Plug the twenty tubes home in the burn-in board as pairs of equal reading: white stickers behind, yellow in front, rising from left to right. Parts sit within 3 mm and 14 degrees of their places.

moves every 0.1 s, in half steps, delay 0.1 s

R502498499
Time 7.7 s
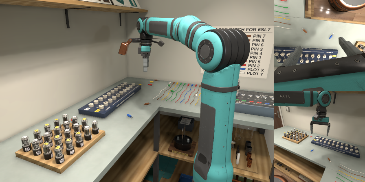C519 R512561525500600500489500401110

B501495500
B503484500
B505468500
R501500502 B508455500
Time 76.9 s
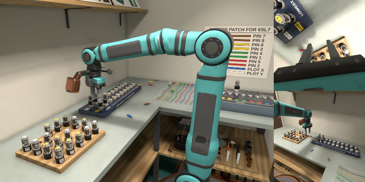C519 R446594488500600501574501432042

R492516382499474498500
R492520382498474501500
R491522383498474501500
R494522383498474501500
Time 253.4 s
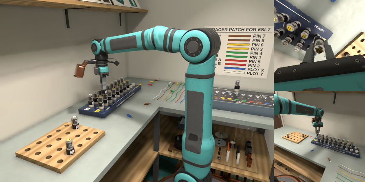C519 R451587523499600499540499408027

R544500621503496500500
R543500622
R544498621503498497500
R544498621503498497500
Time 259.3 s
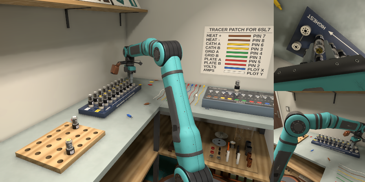C519 R485608620500600500545500411027

R500518497
R500520497497500503500
R502520499
R502520499497500500500
R502498499500500500500
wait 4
R503496497
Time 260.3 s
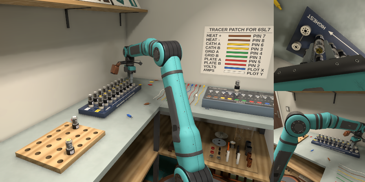C519 R485608620500600500545500411027

hold
hold
hold
R502496499500500500511
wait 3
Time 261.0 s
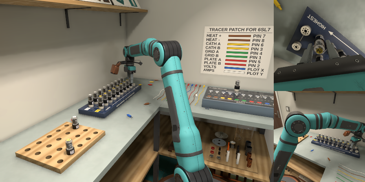C519 R485607620500600500545500411038

R502496496500500500504
hold
hold
R502480499
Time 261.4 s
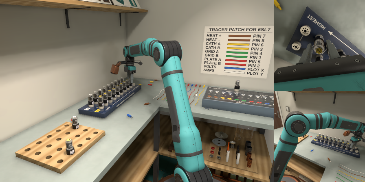C519 R485607620500600500545500411042

R500460500
R500436500
R502424496
R488438465
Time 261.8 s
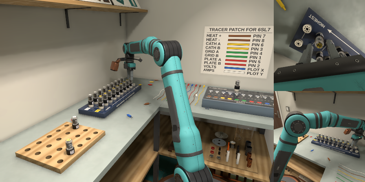C519 R485600620500600500545500411042

R471466424
R458490394
R453496385500498500500
R454498386
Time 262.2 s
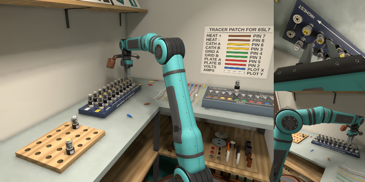C519 R479594606500600500545500411042

R454498386
R454496386
R454496386
R455496385
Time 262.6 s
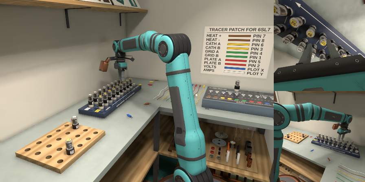C519 R470594585500600500546500411042

R455498385498498501500
R454496386
R455496388
R455496388
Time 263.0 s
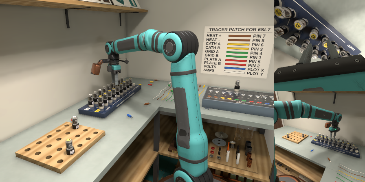C519 R461594563500600500546500411042

R454498386
R454496386
R454496386
R455496385498498501500
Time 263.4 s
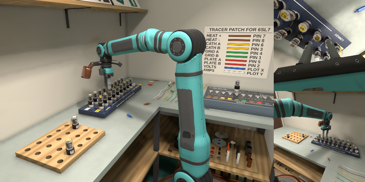C519 R452594542500600500546500411042

R454498386
R454498386
R454496386
R454496386
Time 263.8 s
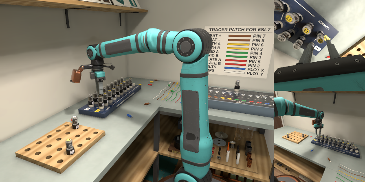C519 R443594520500600500547500412042

R454496386500498500500
R452504388
R454512386
R454518386
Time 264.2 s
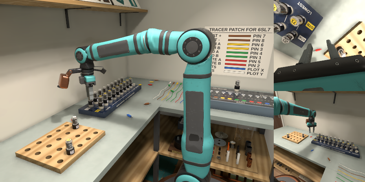C519 R434595499501600501548500412042

R454520389
R454520389
R455520391498498501500
R467516417
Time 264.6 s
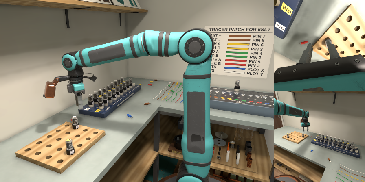C519 R425599478501600501548500412042

R480508453
hold
R499498496
hold
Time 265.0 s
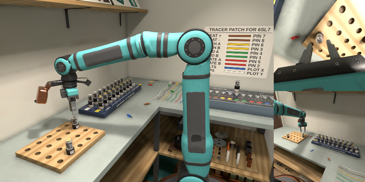C519 R422601469500600500549500413042

hold
R500528500
R500556500
R502568499
R502556499
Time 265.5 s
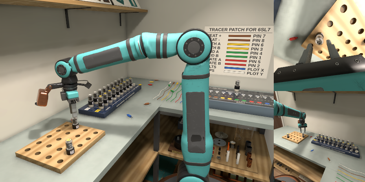C519 R421606469500600500549500413042

R503534497500498503500
R502518499
hold
hold
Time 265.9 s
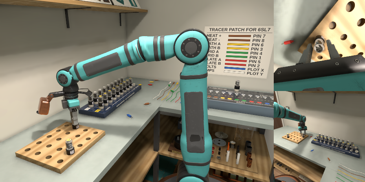C519 R421614469500600500549500413042

hold
R503498500500500500460
R503498500500500500460
R502498499500500500464
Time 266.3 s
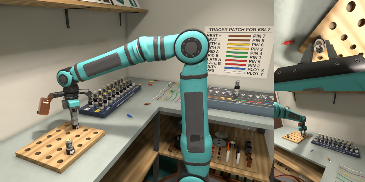C519 R421614469500600500549500413028

hold
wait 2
R503470500
R503440500
R502408499
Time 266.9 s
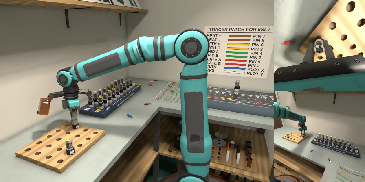C519 R421613469500600500549500413027

R503394503
R510394526
R519408555500498500500
R528440587500496500500
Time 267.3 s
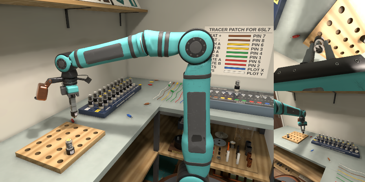C519 R422595471499600500549500413027

R534470606
R536490617502496499500
R539496620502494499500
R539498620
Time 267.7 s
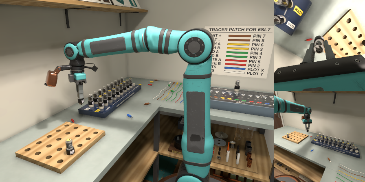C519 R427587489499600499551500414027

R540498619502496499500
R540500619502496499500
R539500620503494500500
R539498620
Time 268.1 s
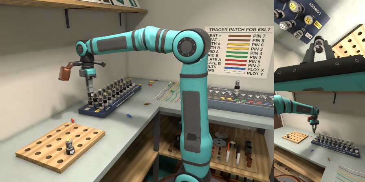C519 R435587512499600499554499416027

R537500619502496499500
R539498617502496499500
R537500619502494499500
R539498620
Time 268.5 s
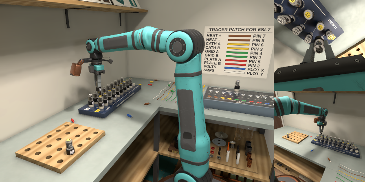C519 R441587535499600499557499418027

R539500620502496499500
R539498617503496500500
R539498617503494500500
R539498617
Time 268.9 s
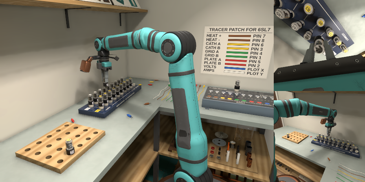C519 R448587558499600499559500420027

R537500619502496499500
R537500619502496499500
R539498617502494499500
R540498616
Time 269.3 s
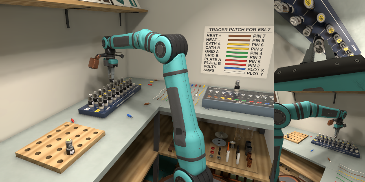C519 R455587581499600499562500421027

R539498617502496499500
R539498617502496499500
R538498616502494499500
R538498616
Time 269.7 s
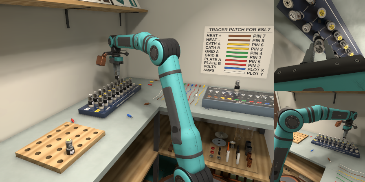C519 R463587604499600499564500423027

R539498617501496502500
R539498617501496502500
R535498610502496499500
R526498578502496499500
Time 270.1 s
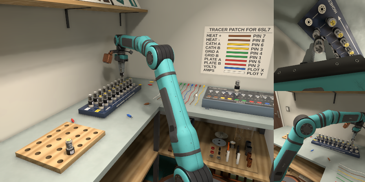C519 R470587627499600499567500425027

R513498539
R506494510
hold
hold
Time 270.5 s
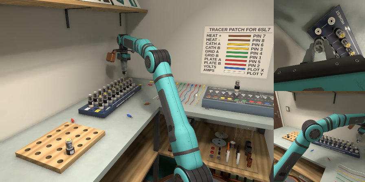C519 R473587637499600500568500427027

hold
hold
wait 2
R502494496
hold
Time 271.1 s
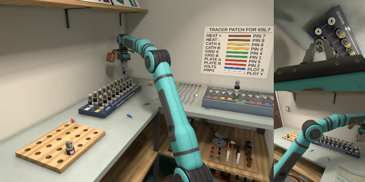C519 R473587637499600500568500427027

hold
hold
R501528502
R504558505
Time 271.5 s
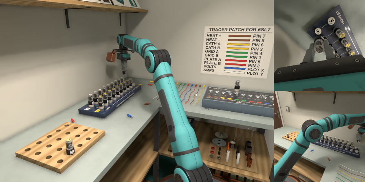C519 R473587637499600500568500427027

R504576507
R504566505
R501548502
R502532499
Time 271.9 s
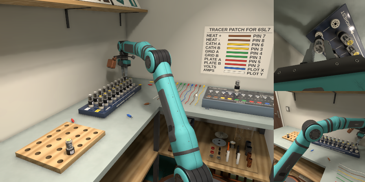C519 R473601639500600500568500427027

R506518500
R508510501
R507504502
hold
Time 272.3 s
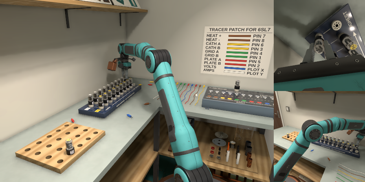C519 R474604639499600500568501427027

hold
R502500499
R499494498
R496494498
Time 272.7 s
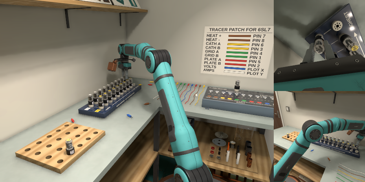C519 R474605639499600499568500427027

R495496497
R496496495
R496496495501498502500
R497496497
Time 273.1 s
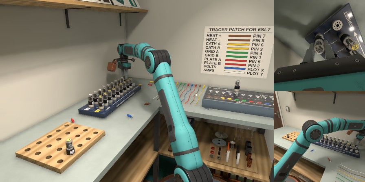C519 R473605639500600500568499427027

hold
hold
R500508497
R505520496
R505526496
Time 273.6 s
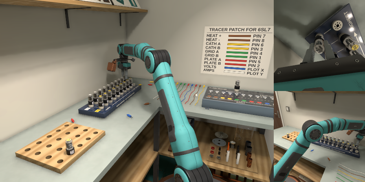C519 R473605639501600500568499427027

R503524497
R502522496
R500520497
R500508497
R500494497
R502492496
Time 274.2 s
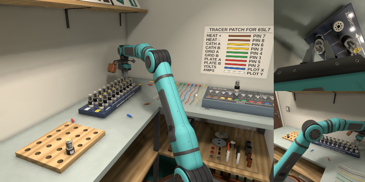C519 R473607639500600500569500427027

hold
hold
R502494496500500500510
R502496496500500500515
R500498497
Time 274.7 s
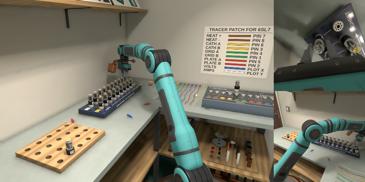C519 R473607639500600500569500427042

R502496499
R502476499
R503452497
R502430496
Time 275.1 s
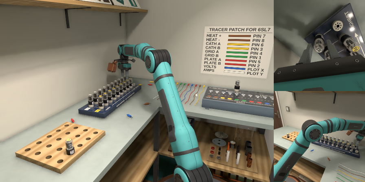C519 R473605639500600500569500427042

R499424490
R492446454
R485474412500502500500
R480490382
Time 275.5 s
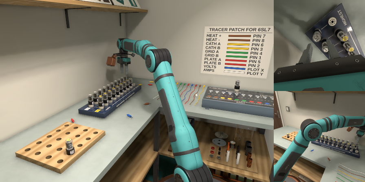C519 R472594634500600500568500427042

R479494375
R478496378
R480496377
R480496377498502501500
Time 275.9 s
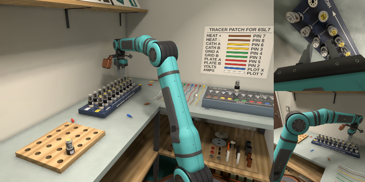C519 R468594611500600501568500427042

R477496377
R478496378
R478496378
R478496378
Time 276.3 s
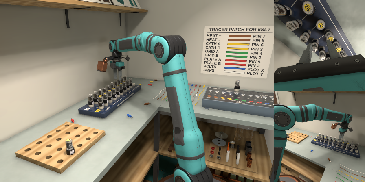C519 R464594588500600500567500426042

R478496378
R477496377
R478496378498502501500
R478496378
